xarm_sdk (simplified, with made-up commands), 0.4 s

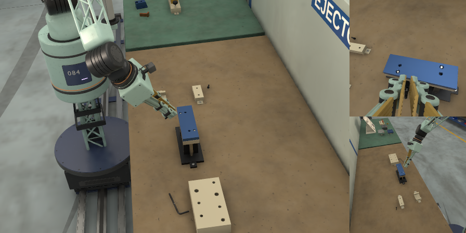R 824 310 1022, -17 54 -82, 98 1 -19, 8. Base. Camera 1993 101 1944, -77 15 -62, 25 97 -7
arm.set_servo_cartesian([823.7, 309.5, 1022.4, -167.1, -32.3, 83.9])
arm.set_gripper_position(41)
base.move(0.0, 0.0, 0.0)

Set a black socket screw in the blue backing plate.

arm.set_servo_cartesian([847.6, 320.5, 1034.2, -164.9, -50.6, 87.4])
arm.set_gripper_position(0)
base.move(0.1, 0.0, 0.0)
